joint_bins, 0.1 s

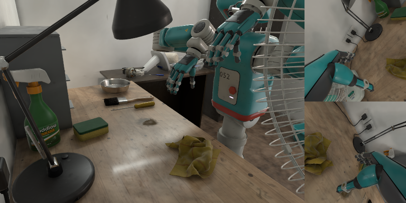R joints 102 12 -79 110 64 -97 83, 326 55 169, 0 -1 -100, 98 20 0, 63, tips 10 -8 81, 14 69 82, 2 70 83, -8 70 80, -19 69 68. L joints 121 61 -74 103 86 -97 41, 356 207 278, 0 0 -100, -100 0 0, 63, tips 10 8 81, 14 -69 82, 3 -70 83, -8 -70 80, -19 -69 68. Torso joints 347. Camera 662 482 353, -45 -81 -39, -88 47 3

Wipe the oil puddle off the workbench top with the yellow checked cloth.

done
